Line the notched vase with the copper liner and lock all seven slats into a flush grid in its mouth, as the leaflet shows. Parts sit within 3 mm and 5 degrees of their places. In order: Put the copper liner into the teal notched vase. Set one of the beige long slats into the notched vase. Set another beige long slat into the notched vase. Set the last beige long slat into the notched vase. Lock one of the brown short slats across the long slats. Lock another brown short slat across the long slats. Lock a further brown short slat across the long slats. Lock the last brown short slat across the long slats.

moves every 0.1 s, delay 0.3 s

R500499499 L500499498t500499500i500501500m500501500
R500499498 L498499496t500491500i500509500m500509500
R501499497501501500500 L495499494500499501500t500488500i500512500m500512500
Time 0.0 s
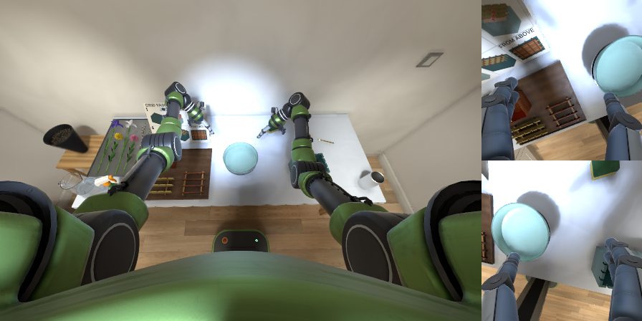C561 R544681392490599509595507531126t500425646i512574647m488574647e560631306 L443681403505600507588499452126t500575645i512426647m488426647e435612322

R503498495501503500500 L488499490501497501500t500489500i500511500m500511500
R505498492502506500500 L479500486503495502500t500489500i500511500m500511500
R508497488503509500500 L469500480505494503500t500489500i500511500m500511500
R511496485504512499500 L459501473507492505500t500489500i500511500m500511500
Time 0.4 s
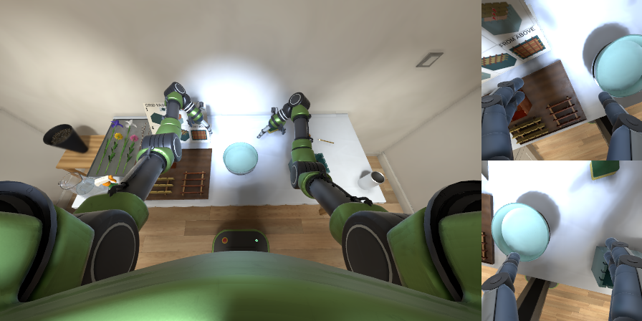C561 R544681392490599509595507531126t500425646i512574647m488574647e560632306 L442681402505600507588499452111t500565646i512437647m488437647e435613322

R514496481505514499500 L451502469509490506500t500489500i500511500m500511500
R517495478506516499500 L447503465510489507500t500489500i500511500m500511500
R520495477506518498500 L445503464510489508500t500489500i500511500m500511500
R523495476506519498500 L444503464508488508500t500489500i500512500m500512500
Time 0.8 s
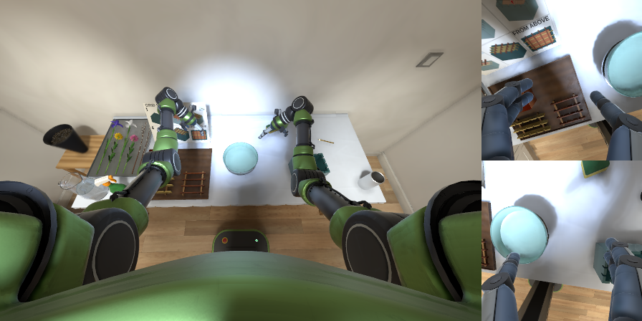C561 R547680388491599513598506520126t500425646i512574647m488574647e561636300 L431681396500599513591505459085t500552646i512450647m488450647e433623312

R525495475506519498500 L444503464507488508500t500489500i500512500m500512500
R526495474506519498500 L444503464505488508500t500488500i500512500m500512500
R528495473506519497500 L444503463503488507500t500488500i500512500m500512500
R529495472505519497500 L443503462502488507500t500494500i500505500m500505500
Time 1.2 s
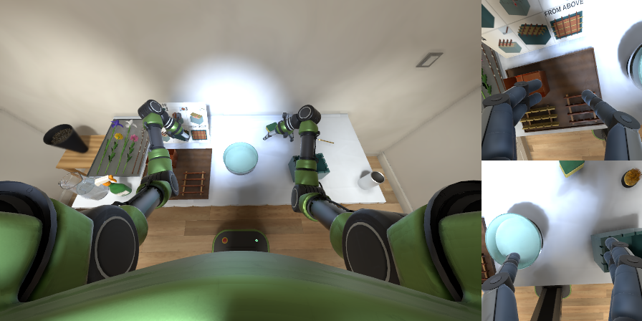C561 R554679382497598522600503500126t500425646i512574647m488574647e562644288 L412682385490597523595517473057t500538646i512463647m488463647e429636297

R531496471505518496500 L443503462501488507500t500491497i500507498m500507498
R532496469505518496500 L444503461500488507500t500495500i500505500m500505500
R533496468505518496500 L445502462499488507500t500492498i500506499m500506499
R534495466505518495500 L445503461498488506500t500484494i500512496m500512496
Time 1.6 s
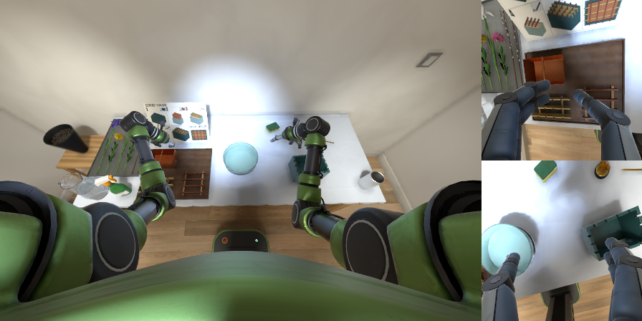C561 R563677373505596528598501478126t500425646i512574647m488574647e562649274 L393684373479594525596525487034t500526646i512475647m488475647e426642286

R536495465504519495500 L446502461497489506500t500497499i500503499m500503499
R537495463504519495500 L446503461497489505500t500505502i500498501m500498501
R538495461504519495500 L447503460496489505500t500509504
R538496460504519494500 L447502460496489504500
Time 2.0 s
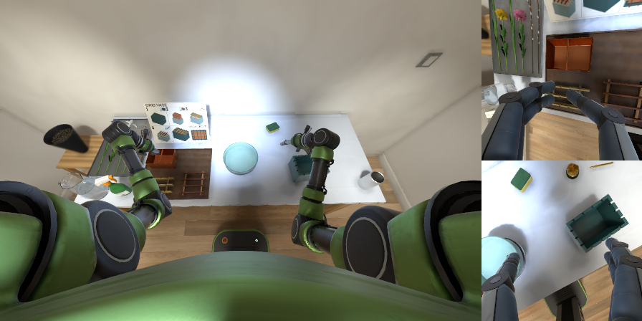C561 R574676363516594531591498459126t500425646i512574647m488574647e560652262 L374685361469593521595532500011t500513642i512485644m488485644e423644280

R538496459503518494500 L447502459495489504500
R538496458502518494500 L446502458494489503500
R538495457502517494500 L445502457494488502500
R537496457502517494500 L445502457494488501500
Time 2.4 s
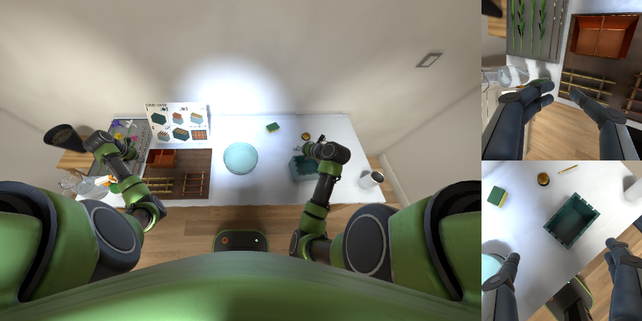C561 R587674350528591531579496439126t500425646i512574647m488574647e557654249 L356686348462592512592537511023t500521645i512481646m488481646e418644276

R535496458502516495500 L447502457494489501500
R532496460502515495500 L449502458493490501500
R528497464501513495500 L455501461494491500500
R523498469501511496500 L462501467495492500500
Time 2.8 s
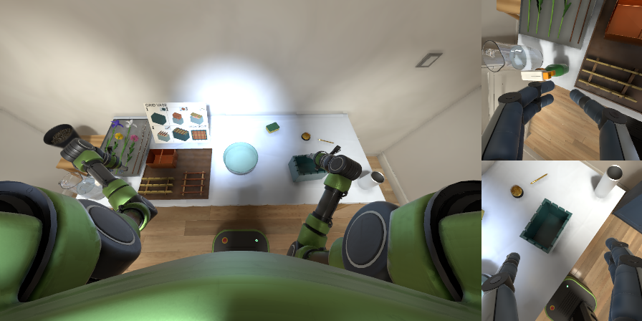C561 R600673337539588526566493425126t500425646i512574647m488574647e553654239 L337687333460592501590539520023t500521645i512481646m488481646e411642275

R518498476500508497500 L471500475496494499500
R513499483500506498500 L480500482497496500500
R509499489 L489499488498497500500
R505500494500502499500
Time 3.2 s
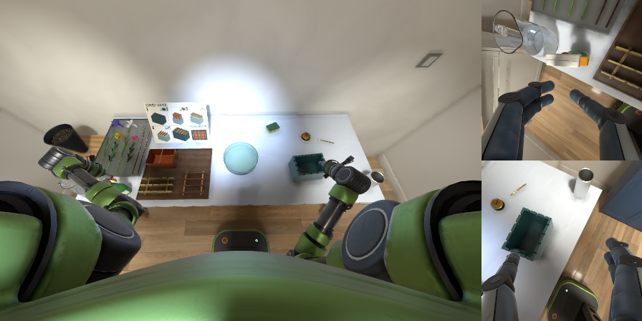C561 R609672325547586522554492416126t500425646i512574647m488574647e547652233 L322688321461591491587540527023t500521645i512481646m488481646e402638275

hold
hold
hold
hold
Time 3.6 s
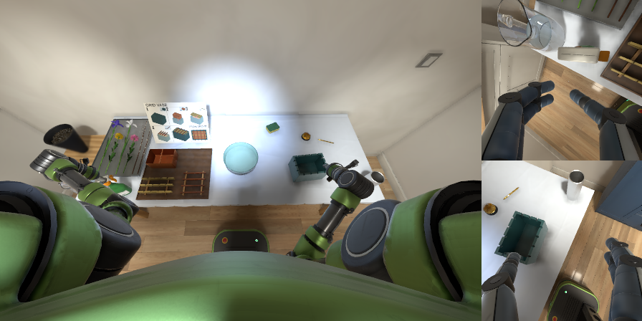C561 R612671322549585520550491414126t500425646i512574647m488574647e545652231 L318688317461591487587541529023t500521645i512481646m488481646e398635274

hold
R502500499 L502498499
hold
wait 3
B503498495
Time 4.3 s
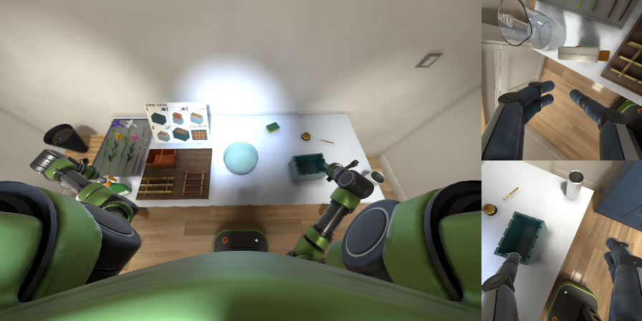C561 R612672322549585519550491414126t500425646i512574647m488574647e545652231 L318688317461591487587541529023t500521645i512481646m488481646e398636274

B510492481
B519484463
R505502502 B527478448
B531474439
B532472437
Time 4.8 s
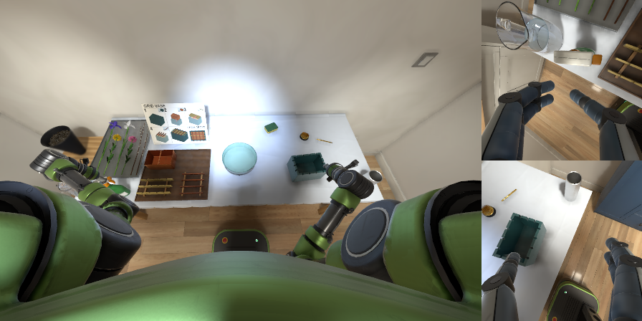C561 R614671321550585519549491413126t500425646i512574647m488574647e547652232 L320688320461591488587540528023t500521645i512481646m488481646e400636277

B530474441
L499498495 B525479452
B516486468
B507494486
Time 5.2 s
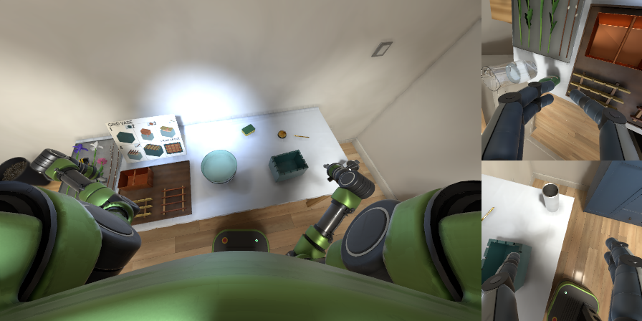C562 R612676320549585518548491413126t500425646i512574647m488574647e543656231 L318692321461591488587541527023t500521645i512481646m488481646e397640276

hold
hold
hold
hold
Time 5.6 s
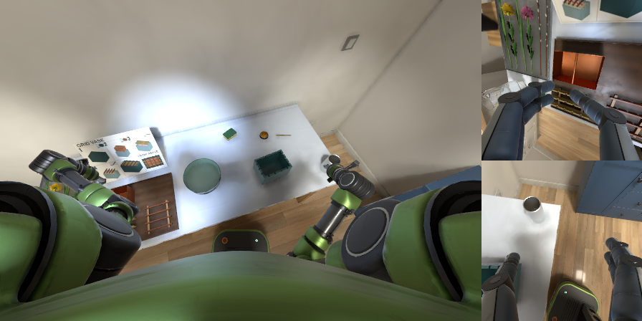C562 R612673319549585519549491413126t500425646i512574647m488574647e543653228 L318688317461591487587541528023t500521645i512481646m488481646e397637273

hold
hold
hold
hold
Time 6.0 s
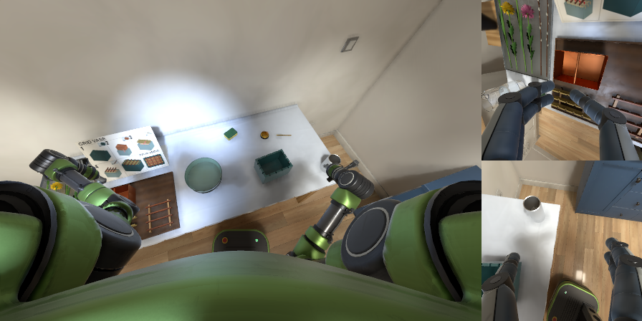C561 R615675321549585519549491413126t500425646i512574647m488574647e548656231 L321693318461591488587541528023t500521645i512481646m488481646e401640275

hold
hold
hold
hold
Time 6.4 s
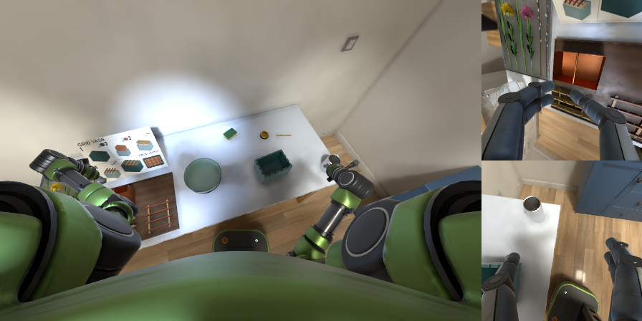C561 R614676320549585519549491414126t500425646i512574647m488574647e546656229 L320692317461591488587541528023t500521645i512481646m488481646e400640273

hold
R501504499e500504500 L501503499e500504500
R501510498e500511500 L501510498e500510500
R500519498e500519500 L500518498e500519500
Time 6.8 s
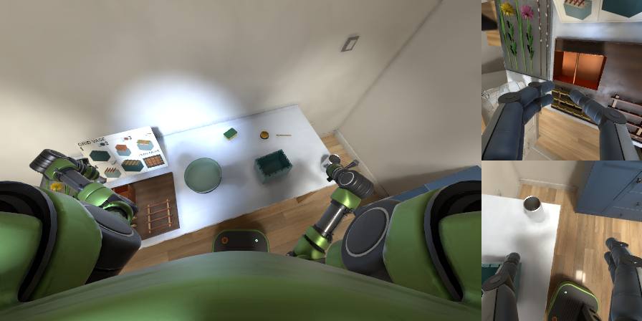C561 R615676320549585519549491413126t500425646i512574647m488574647e547656230 L320692317461591488587541528023t500521645i512481646m488481646e400640274

R501527499e500524499 L501526499e500524500
R501532499e499526498 L501531499e500526500
R501531499e499526499 L501530500e500526500
R501528499e500526499 L501527499e500526500
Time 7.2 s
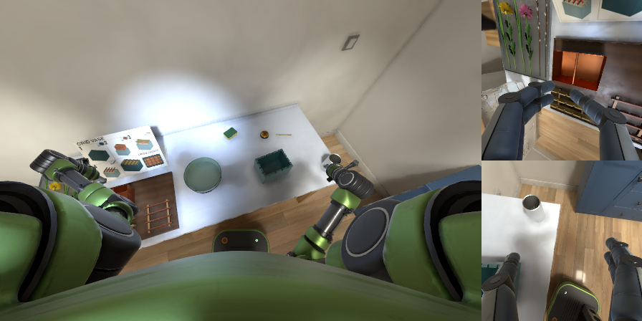C562 R611674319549585520550491414126t500425646i512574647m488574647e544654228 L317690312461591487587541529023t500521645i512481646m488481646e397638270

R501526499e500526500 L501524499e500526500
R501525499e500526500 L501523499e500526500
R501526499e500526500 L501524499e500526500
R501526499e500526500 L501525499e500526500
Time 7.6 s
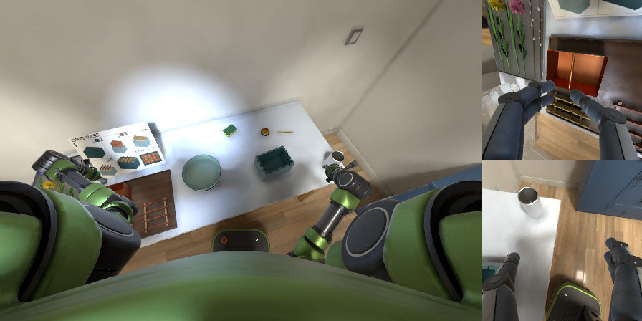C562 R609673321549585519550491414126t500425646i512574647m488574647e541652230 L314690317461591487587541529023t500521645i512481646m488481646e395636274

R501526499e500526500 L501525499e500526500
R501525499e500526500 L501524499e500526500
R501521499e501527502 L501520499e500526500
R501514499e502522502 L501513499e499521500
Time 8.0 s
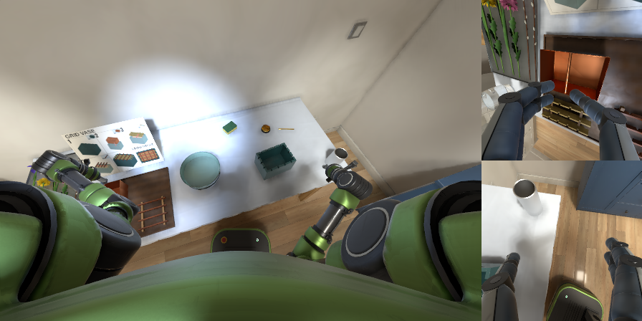C562 R616677324549585519550491414126t500425646i512574647m488574647e548656233 L322693320461591487587541529023t500521645i512481646m488481646e402640277

R501507499
hold
hold
hold
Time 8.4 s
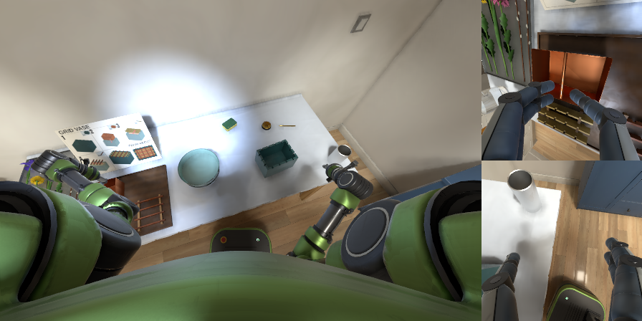C560 R609672325549585519549491413126t500425646i512574647m488574647e540652235 L314689323461591488587541528023t500521645i512481646m488481646e394636280

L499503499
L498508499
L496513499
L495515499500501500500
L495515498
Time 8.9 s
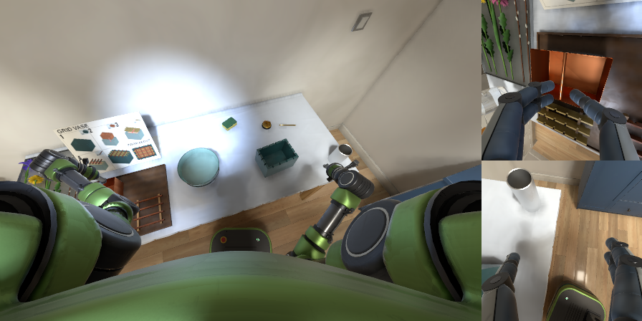C561 R614673323549585520550491414126t500425646i512574647m488574647e547653232 L319689317461591487586541529023t500521645i512481646m488481646e400637275

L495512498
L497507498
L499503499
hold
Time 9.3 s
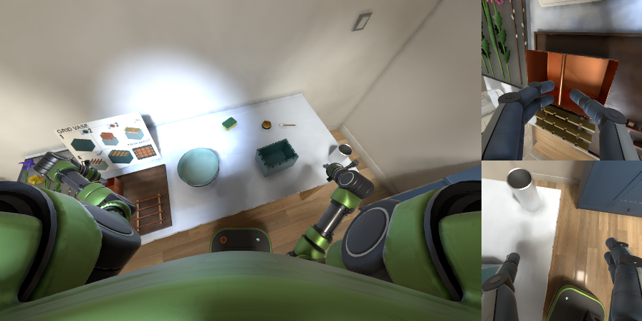C561 R614673323549585520550491414126t500425646i512574647m488574647e547653232 L318694317461591487587541529023t500521645i512481646m488481646e398636275

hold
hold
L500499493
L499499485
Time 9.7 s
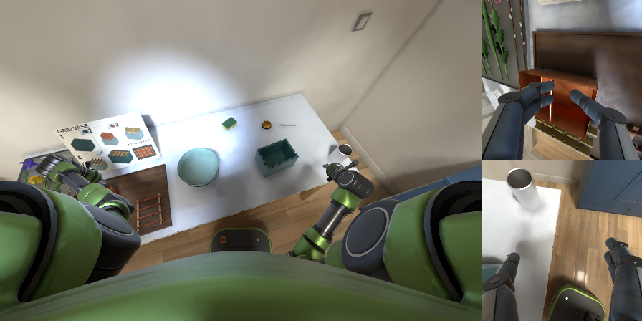C561 R614673323549585520550491414126t500425646i512574647m488574647e547653232 L317696317461591487587541528023t500521645i512481646m488481646e398635275

L498499474500499500500
L498499468
L498499468
L498499474500499500500
L499498483
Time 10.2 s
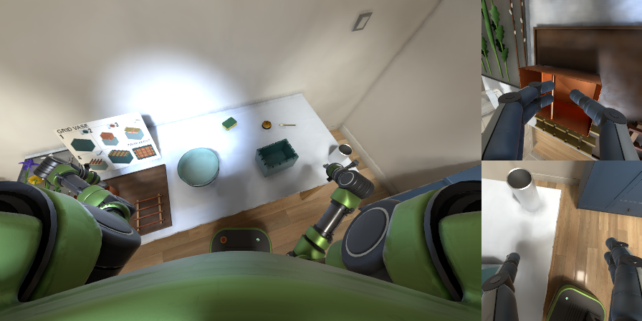C561 R614673323549585520550491414126t500425646i512574647m488574647e547653232 L316696313461591487587541529023t500521645i512481646m488481646e398636273

L500499492
hold
hold
hold
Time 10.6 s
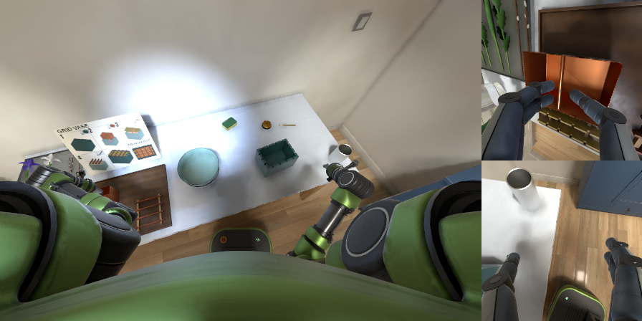C561 R614673323549585520550491414126t500425646i512574647m488574647e547653233 L315696304462591487587541530023t500521645i512481646m488481646e400639269

L499503498
L497508497
L493515496
L491520495i500499501m500499501
L490522495500500501500t500496499i500502500m500502500
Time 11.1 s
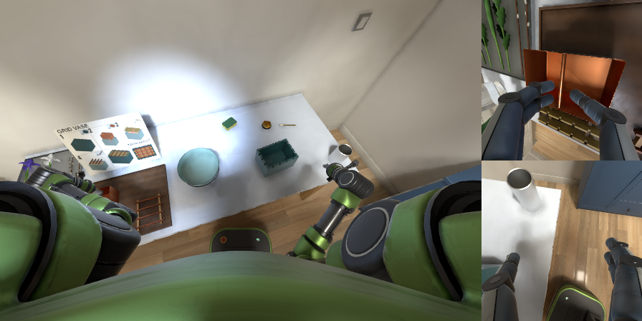C561 R614673323549585520550491414126t500425646i512574647m488574647e547653232 L315697303462591487586541530023t500521645i512481646m488481646e400639269

L491521496t500498500i500502500m500502500
L494517497t500495499i500504499m500504499
L496512497t500501500i500499500m500499500
L498506498t500501500i500500501m500500501
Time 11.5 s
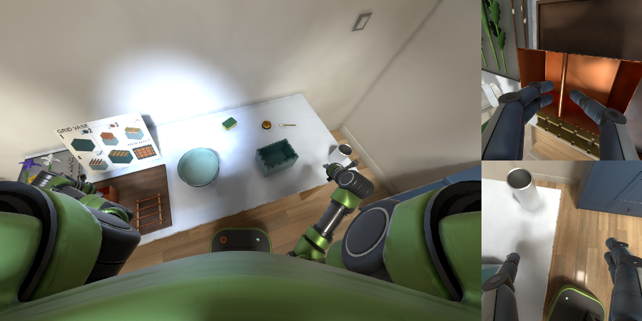C561 R614673323549585520550491414126t500425646i512574647m488574647e547653232 L312703302462591486586541530023t500520645i512480647m488480647e397637269

Li500499501m500499501
hold
Lt500497501i500505500m500505500
Lt500496501i500506500m500506500
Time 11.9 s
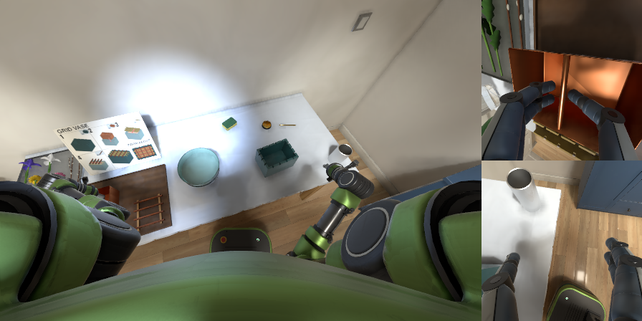C561 R614673323549585520550491414126t500425646i512574647m488574647e547653232 L310708301461591486586541530020t500519645i512482646m488482646e395635269

Lt500495500i500506499m500506499
Lt500494500i500506500m500506500
Lt500494500i500506500m500506500
Lt500495500i500505500m500505500
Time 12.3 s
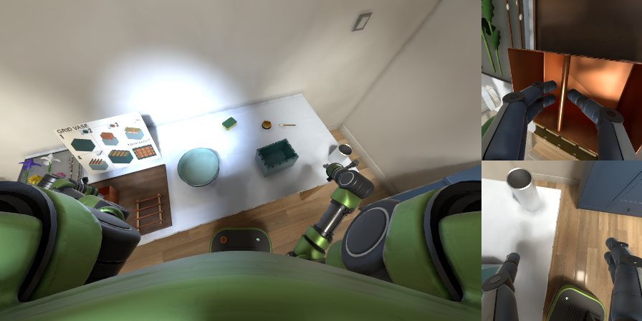C561 R614673323549585520550491414126t500425646i512574647m488574647e547653232 L310708301461591487586541530014t500517646i512485647m488485647e395635269

Lt500494500i500506500m500506500
Lt500497499i500502499m500502499
Lt500492496i500506497m500506497
Lt500488494i500510496m500510496
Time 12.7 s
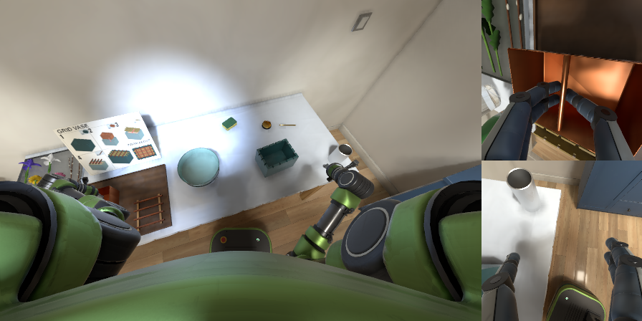C561 R614673323549585520550491414126t500425646i512574647m488574647e547653232 L310708301461591487586541530001t500510646i512492647m488492647e395635269

Lt500485493i500512495m500512495
Lt500489495i500509497m500509497
Lt500496499i500503499m500503499
Lt500500501i500499500m500499500
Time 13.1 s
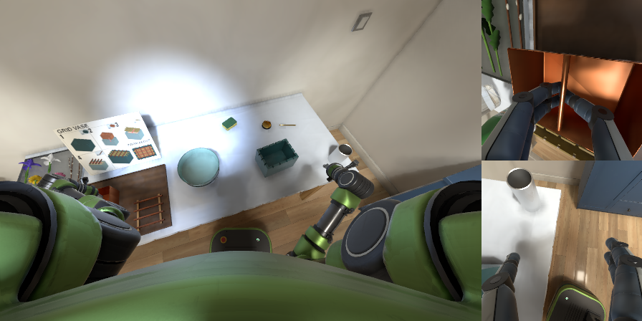C561 R614673323549585520550491414126t500425646i512574647m488574647e547653232 L310708301461591486586541530000t500504644i512496645m488496645e395635269

Lt500499500i500501500m500501500
hold
hold
hold
Lt500497499
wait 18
L501498499
L501496499
L501490499
L501484499
L501475500t500494497i500504498m500504498
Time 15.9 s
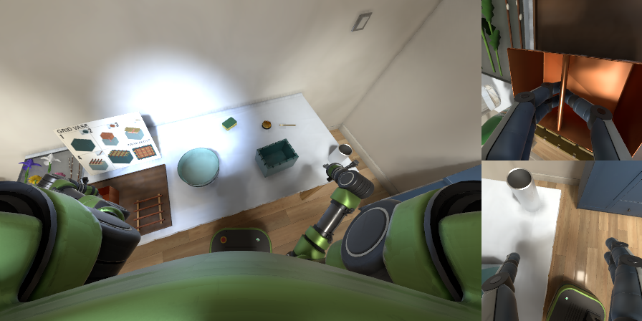C561 R614673323549585520550491414126t500425646i512574647m488574647e547653232 L310708301461591487586541530000t500505645i512496647m488496647e395635269

L502467502t500488494i500509496m500509496
L507460507500499503500t500484491i500512494m500512494
L513458512499499505500
L523459519498499507500
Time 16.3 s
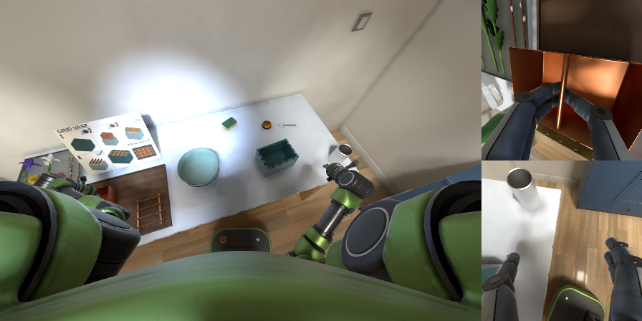C561 R614673323549585520550491414126t500425646i512574647m488574647e547653232 L310705301461591486586541530000t500506646i512497646m488497646e396636269

L531462525497500508500
L541468531497500509500t500486493
L549472534497499509500
L556477533497499508500
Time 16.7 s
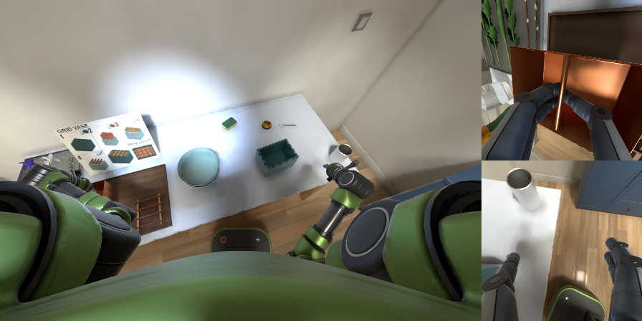C561 R614673323549585520550491414126t500425646i512574647m488574647e547653233 L314692305457589485584545530000t500504644i512498646m488498646e400639270

L560480532498499506500
L562483529498499504500
L562485527499499504500
L560487524501499504500
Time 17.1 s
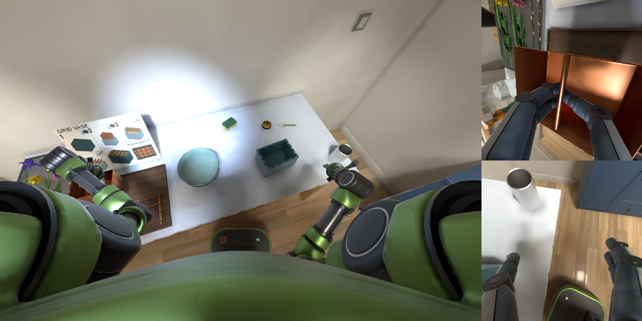C561 R614673323549585520550491414126t500425646i512574647m488574647e547653232 L328682316448584482579555528000t500504644i512498646m488498646e412644272

L558488521504499505500
L556489519506499506500
L556488518507500506500
L556487517508500506500
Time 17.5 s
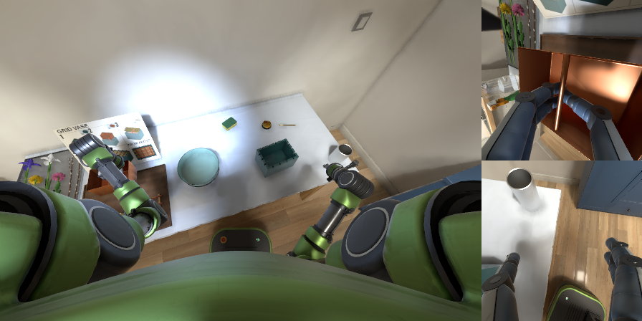C561 R614673323549585520550491414126t500425646i512574647m488574647e547653232 L348678326444581480575559528000t500504644i512498646m488498646e423648272

L557486517509500506500
L560486517508499504500
L563486517507500502500
L566488517506500500500
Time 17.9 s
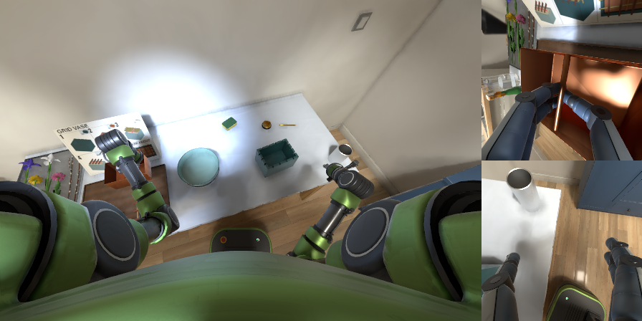C561 R613673323549585520550491414126t500425646i512574647m488574647e547653232 L366674333439578486571562533000t500503644i512498646m488498646e433651268

L568490517505500498500
L568493516504500496500
L568495515504500494500
L569497514503500493500
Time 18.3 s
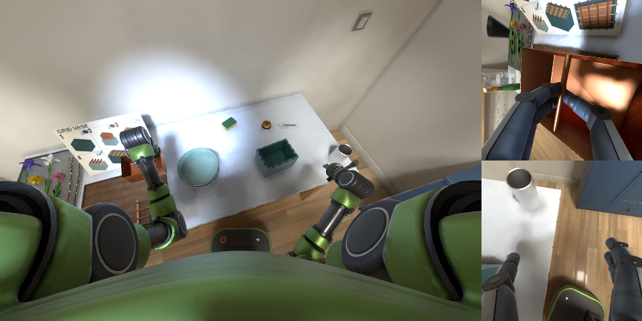C561 R613673323549585520550491414126t500425646i512574647m488574647e546653232 L387670339436576492568562539000t500503644i512498646m488498646e440653264

L569498513502501491500
L569499512501501489500
L569499511499501488500
L569499511498501487500
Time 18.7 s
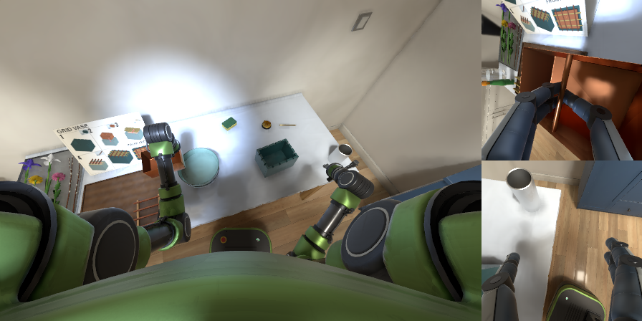C561 R613673323549585520550491414126t500425646i512574647m488574647e546653232 L409668345439579495571557541000t500503644i512498646m488498646e444653265

L569499510497501486500
L568500509496501486500
L568500508495501486500
L568500507495501486500
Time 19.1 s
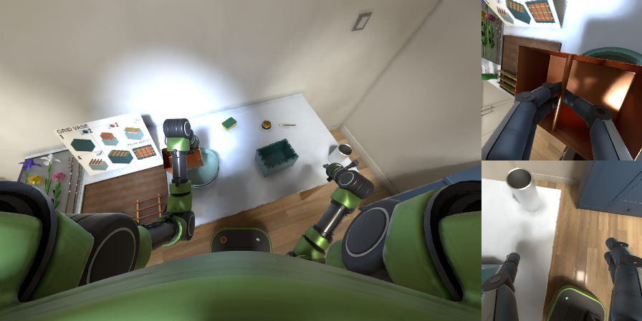C561 R613673323549585520550491414126t500425646i512574647m488574647e546653232 L433669350450586496578548541000t500503644i512498646m488498646e447652268

L569500507496500486500
L569500507499500486500
L569501506501500486500
L569500505503500486500
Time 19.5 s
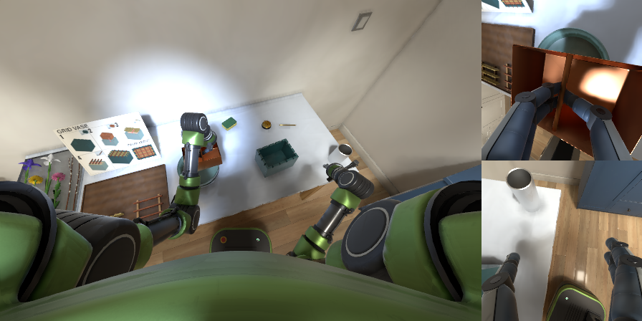C561 R613673323549585520550491414126t500425646i512574647m488574647e546653232 L456670353463593492585537538000t500503644i512498646m488498646e451651274

L568500505504499485500
L568501505505499485500
L568501505506499484500
L568502506507499484500
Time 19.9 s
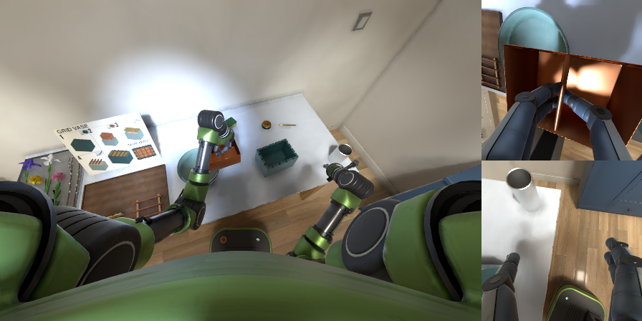C561 R613673323549585520550491414126t500425646i512574647m488574647e546653232 L479670355477597492590524537000t500503644i512498646m488498646e456649278

L568502506507499484500
L568503506507499484500
L568503506507499483500
L568503507508499483500
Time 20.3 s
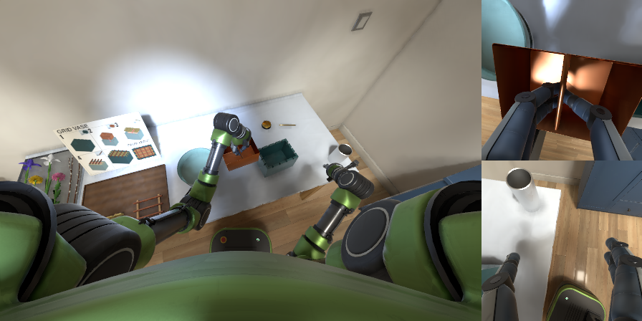C561 R613673323549585520550491414126t500425646i512574647m488574647e546653232 L503671358494600497592506539000t500503644i512498646m488498646e460648278

L567503508508499483500
L565503508508499483500
L562503508507499483500
L554502507507499485500
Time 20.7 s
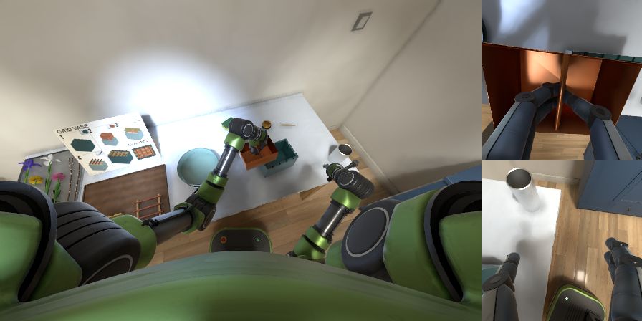C561 R613673323549585520550491414126t500425646i512574647m488574647e546653232 L526673360512599505591487540000t500503644i512498646m488498646e465648278

L544501507506499488500
L531500505505500491500
L520499504503500494500
L510498502502500496500
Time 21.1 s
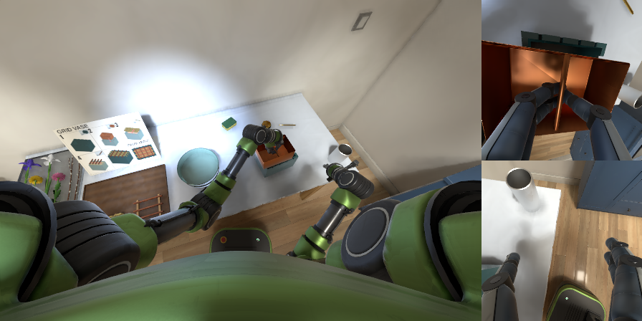C561 R612674322549585520550491414126t500425646i512574647m488574647e544654231 L547676362529595512587468539000t500503644i512498646m488498646e468647278

hold
hold
hold
hold
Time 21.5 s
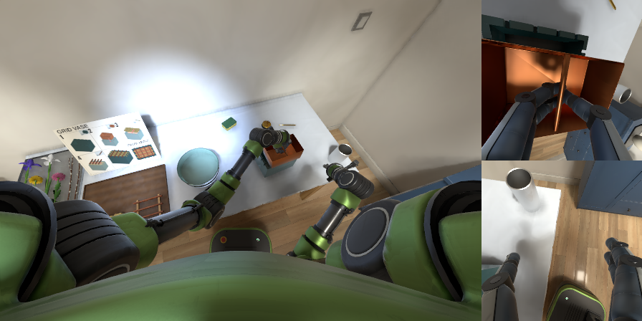C561 R612674322549585520550491414126t500425646i512574647m488574647e544654231 L556677364537592516584460538000t500503644i512498646m488498646e471646279

hold
L498498499
L497498499
hold
